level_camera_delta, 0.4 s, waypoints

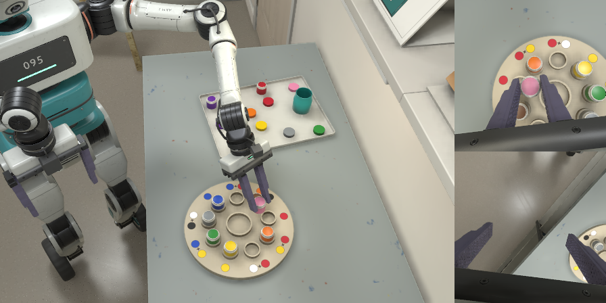R -351 809 539, 0 100 0, 79 0 62, 128. L 93 1003 640, 28 89 -37, -79 0 -61, 35. Camera 1123, 0 78 63, 100 -1 0

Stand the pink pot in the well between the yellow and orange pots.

R500500500500500500500 L483508413499500500494
